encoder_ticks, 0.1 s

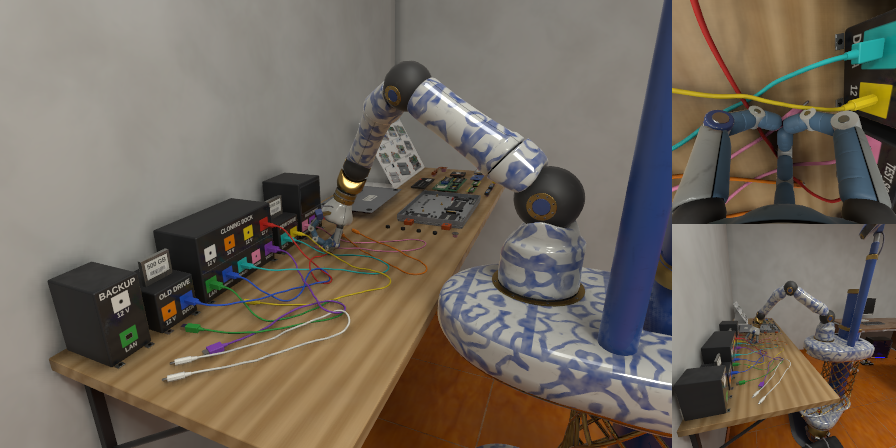R joints 9 51 -24 91 63 39 -32, 613 -174 6, 38 14 -91, 73 -66 20, 4, tips 0 -12 132, 7 4 130, -9 7 131. Torso joints 495. Base. Camera 42 841 494, 43 -83 -34, -89 -45 -4
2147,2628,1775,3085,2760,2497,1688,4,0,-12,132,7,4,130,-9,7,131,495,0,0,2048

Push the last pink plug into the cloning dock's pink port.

2150,2627,1768,3072,2750,2510,1699,0,0,-8,130,7,3,130,-6,4,129,495,0,0,2048
